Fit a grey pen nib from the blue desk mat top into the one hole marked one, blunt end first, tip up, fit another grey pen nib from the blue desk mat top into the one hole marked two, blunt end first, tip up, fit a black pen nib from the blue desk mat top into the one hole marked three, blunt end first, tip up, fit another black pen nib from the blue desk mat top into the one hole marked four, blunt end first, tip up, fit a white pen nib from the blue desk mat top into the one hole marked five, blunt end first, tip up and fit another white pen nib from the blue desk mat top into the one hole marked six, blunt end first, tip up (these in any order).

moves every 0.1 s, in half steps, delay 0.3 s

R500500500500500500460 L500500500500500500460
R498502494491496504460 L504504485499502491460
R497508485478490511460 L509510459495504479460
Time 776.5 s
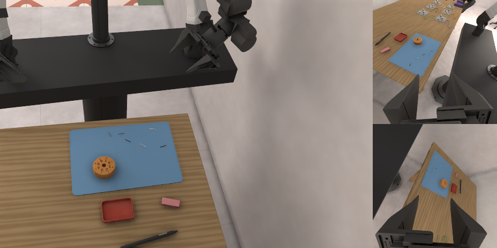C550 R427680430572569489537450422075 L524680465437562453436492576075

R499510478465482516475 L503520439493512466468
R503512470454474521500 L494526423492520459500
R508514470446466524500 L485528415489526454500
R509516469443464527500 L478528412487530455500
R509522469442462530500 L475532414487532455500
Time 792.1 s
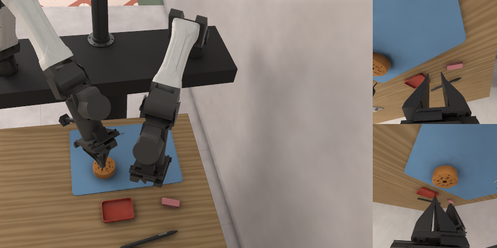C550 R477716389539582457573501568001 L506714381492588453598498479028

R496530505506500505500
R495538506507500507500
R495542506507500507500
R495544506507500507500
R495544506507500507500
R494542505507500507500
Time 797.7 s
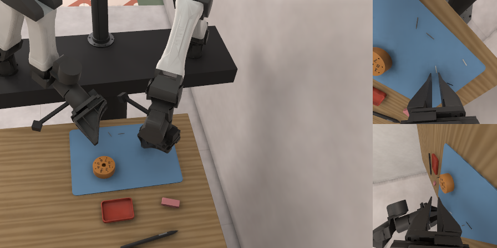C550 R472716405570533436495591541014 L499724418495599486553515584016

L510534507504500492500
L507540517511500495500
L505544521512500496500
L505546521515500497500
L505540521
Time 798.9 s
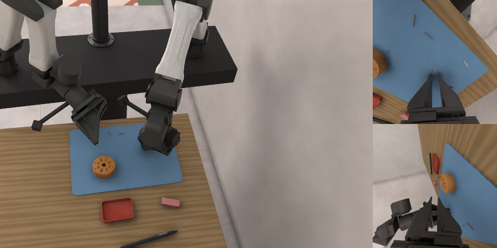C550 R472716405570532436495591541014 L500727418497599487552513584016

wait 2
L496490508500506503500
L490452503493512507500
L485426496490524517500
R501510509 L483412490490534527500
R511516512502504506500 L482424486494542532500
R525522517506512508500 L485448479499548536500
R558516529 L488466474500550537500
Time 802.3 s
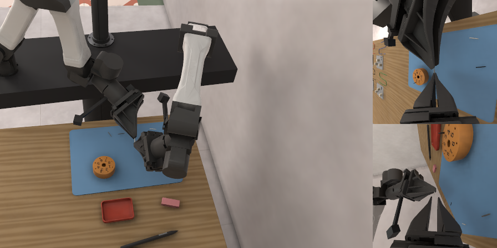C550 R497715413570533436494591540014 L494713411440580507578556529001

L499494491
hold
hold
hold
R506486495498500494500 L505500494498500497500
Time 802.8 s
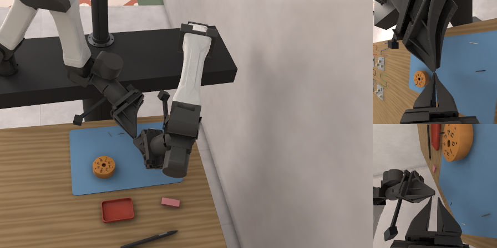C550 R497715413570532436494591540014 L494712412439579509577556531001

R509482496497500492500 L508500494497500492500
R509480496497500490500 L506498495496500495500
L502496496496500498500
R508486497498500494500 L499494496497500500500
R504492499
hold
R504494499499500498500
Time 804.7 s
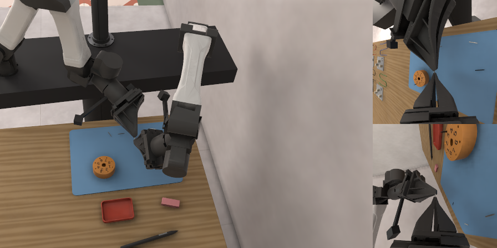C550 R497714412571531436496592539000 L494712412440579509578555530001

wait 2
R498500504503502500500 L507484493494500499500
R487506509507506503500 L519470486489498498500
R476510515515512504500 L534476475486500491500
R466510517526520501500 L547500463484506482500
R464498511534526495500 L552510445479510471500
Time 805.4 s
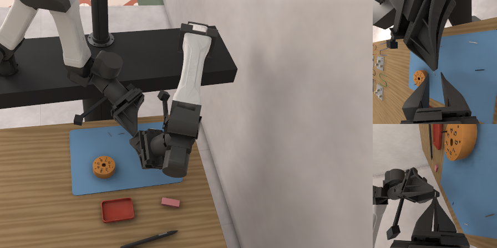C550 R497714413571531436496592539000 L494712412440580509578555530027

R465478496539532486500 L542516432471516464500
R465472486543536481500 L532536435471520460500
R463478483549536482500 L526546444471520457500
R464484481551536482500 L521530440465520459500
R461488481553536484500 L515500432456520460500
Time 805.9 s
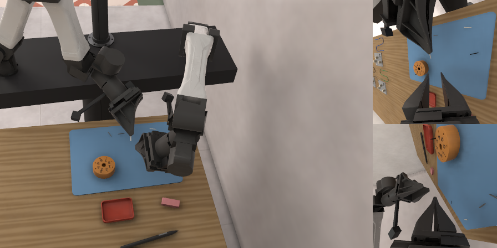C550 R494714414566538435501586551000 L499708402447585497583553520027

R464492484553536484500 L513476426450520462500
R465494489555534484500 L514470423445520461500
R466494487555534484500 L515472422443518460500
R466492487554534483500 L514466418439518457500
R468490486554534483500 L511458423438520459500
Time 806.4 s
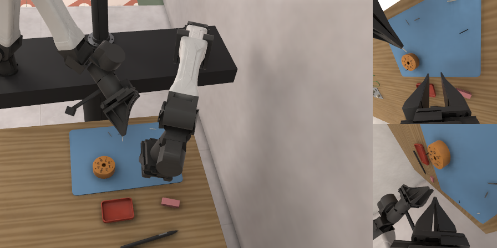C550 R488710410557548433521570568000 L501711394464592485593537503027

R467490489553534481500 L508456425439520460500
R467496492554534483500 L505462435444518464500
R468506494557534486500 L503468443452516468500
R468514494558534488500 L503474456458514473500
R470520492558536488500 L503478466468510479500
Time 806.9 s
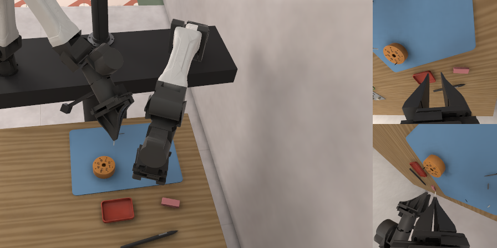C550 R482710406549561438540548578000 L502712385481592466598515487027

R472524488557536486500 L502478476474508484500
R471530484555534487500 L500472480479506488500
R473536480552532487500
R476536478546530489500
R482532476538526487500
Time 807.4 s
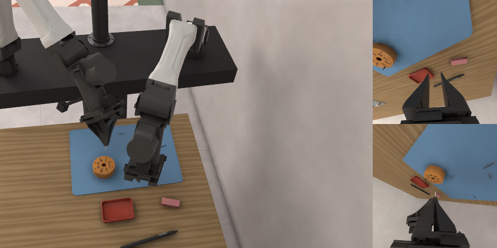C550 R477711401543573447558523578000 L502713381490588454598500480027

R494530475527520486500
R495534484520514490500
R487544499518510497500
R486544508514506499500
R490534510
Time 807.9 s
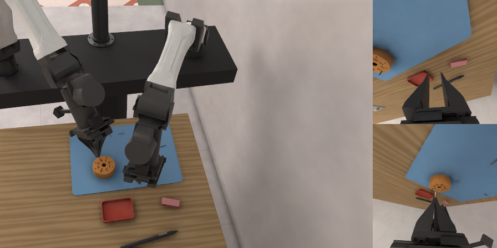C550 R472716396540580456571503571000 L502713380492588452598497479027

hold
hold
hold
R496508508506500501500
R499498508504498499500
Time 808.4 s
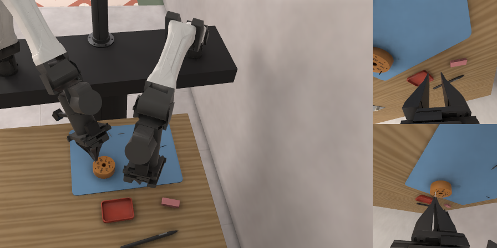C550 R471720396539582459572500569000 L502713380492588452598497479027

R500496510
hold
R501494504
R502492499500500500500
R503492498499500498500
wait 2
R503492498500504497500
R506492498501506494500
R505494496
R503494498500502497500
hold
R502494496499500498500
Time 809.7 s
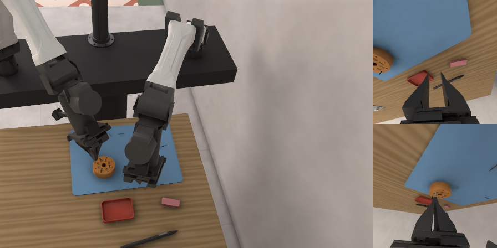C550 R471720397539583460572499569000 L502713380492588452598497479027

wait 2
R502508499501500502500
R498522501504500502500
R498528504505500504500
R498532504506500505500
R496532505
R495530506506500505500
R495526506
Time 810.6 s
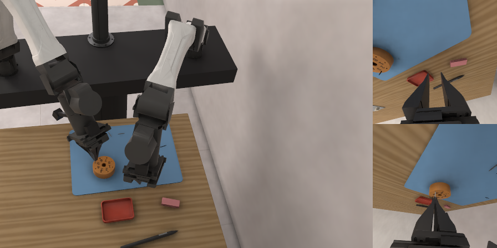C550 R471721397539583460573499569001 L502713380492587452598497479027

R495524506506500505500
R495526506
R495524506505500504500
R498512504504500502500
R501502502500500500500
R501498502
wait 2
R500498500500500500517 L497464492490502500492
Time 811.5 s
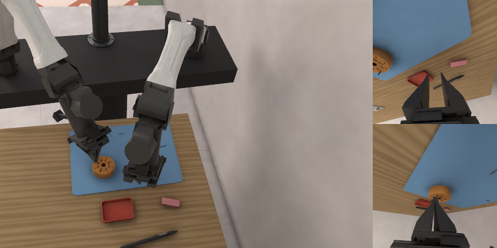C550 R471722397538584461573499569001 L502713380492587452598497479027

hold
hold
hold
hold
hold
hold
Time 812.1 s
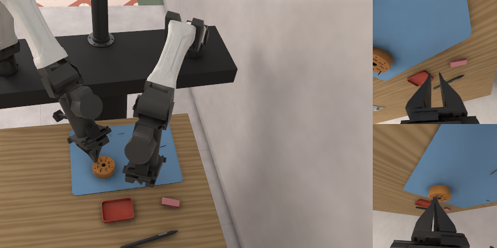C550 R471722397538584461572499569000 L502713380492587452598497479019

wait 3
R502490503500498497500 L497460502489510498500
R506474508501494494500 L493452517490520500500
R516444508501484487500 L494448549492534496500
R531406502500474476500 L491450583497544492500
R544376493497464465500 L490456609499552491500
R553368481493458456500 L487466621502556489500
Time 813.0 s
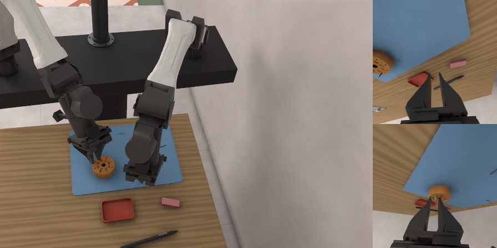C550 R471722397539584461572498569018 L503713382492588453597496477019

R554388476494454450500 L485480629506558488500
R547432486502450454500 L484494631509560486500
R540468498507446455500 L482502625514560485500
R540478503510444456500 L476506614514560485500
R543480501509442454500 L469504597512560486500
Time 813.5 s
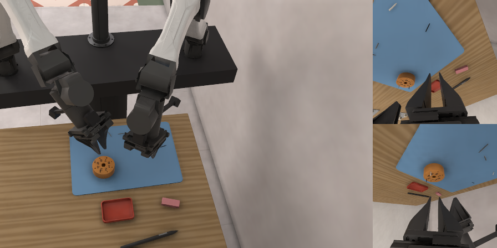C550 R476708396558575469559487580018 L503710403488591461588492453019

R542480499508444453500 L463502586512560486500
R539476499506444451500 L459508577514560485500
R536476501509446451500 L453520568515562484500
R533478501510448453500 L449528559518560484500
R530484500510450453500 L447536553520560483500
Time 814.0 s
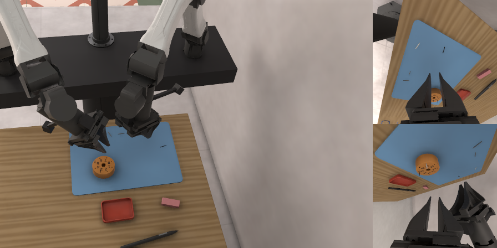C550 R480706396578563492533471590018 L498714421486596474569490428019

R527488500511454457500 L447544543520556483500
R523494501512458462500 L442550530518552484500
R520498498509464469500 L444548518513544488500
R518498497507472473500 L449544508509536491500
R513498498505478479500 L458540501506526495500
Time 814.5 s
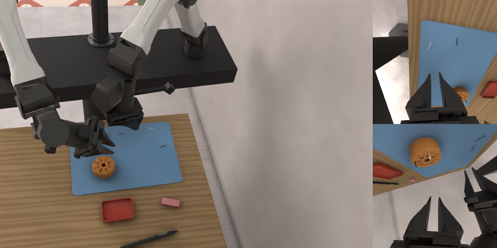C550 R485704395589543515502462593018 L488718430488598486542492410019

R506498498 L471536494503518498500
R503498498505490489500 L481528491
L488520494501508502500
hold
hold
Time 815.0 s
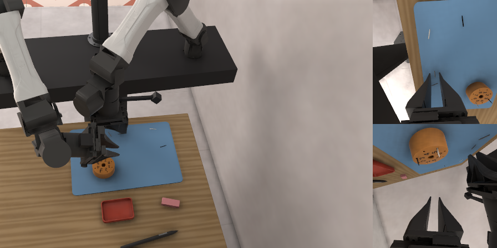C550 R488704394590532528485461591018 L481724431491599491526494404019

L488508494500504503500
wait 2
L499514491498500497500
L507522493497498492500
L509530499501498492500
L510538507507500493500
L509542513510500493500
L509542513510500493500
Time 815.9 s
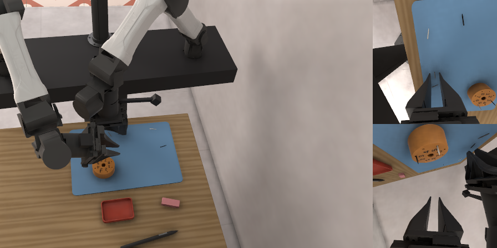C550 R488703395591530530483460590018 L481726431491599492525494403019

hold
L507532510
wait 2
L507532510506500495480
hold
L506532508
hold
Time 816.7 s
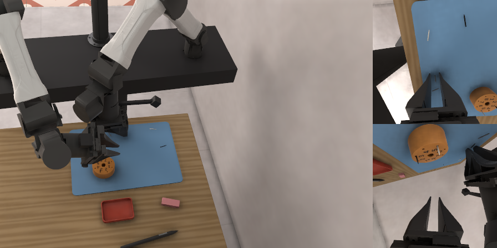C550 R488703395591530530483460590018 L482728431493600493525495403019

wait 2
L495492504500502503500
L486454498497502512500
L482420489493502525500
L479392481493502537500
L482378469491500549500
L495382462490496557500
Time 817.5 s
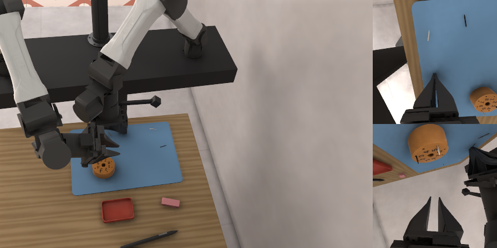C550 R488703395591530530483460590018 L482728431493600493525495403001

L505400459492494557500
R499502496500498497500 L509420461492494557500
R500482510496500495500 L507436463492496557500
R501462529493502493500 L501444464492498560500
R500460552 L497446462490496561500
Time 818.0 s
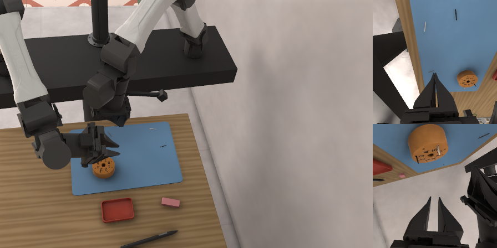C550 R488703395591530530483460590018 L481711426472595487529496404001

R499460570 L497446462491492563500
R507466564492502496500 L500452463490492561500
R513486552493502497500 L503462466492492557500
R510512535498502501500 L506490474498490551500
R505530521502504506500 L504514482505492544500
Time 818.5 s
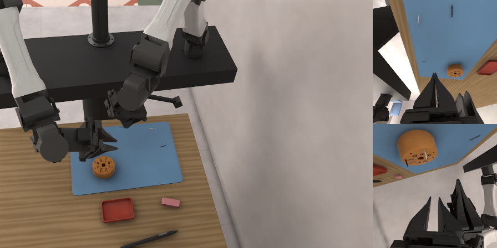C550 R486703400591529530483460590018 L485705419447583482536503407001

R503528510 L502522489507492537500
L497518490507494530500
L491506484504498522500
R502514503502502503500 L488498479500500517500
L487496482499500513500
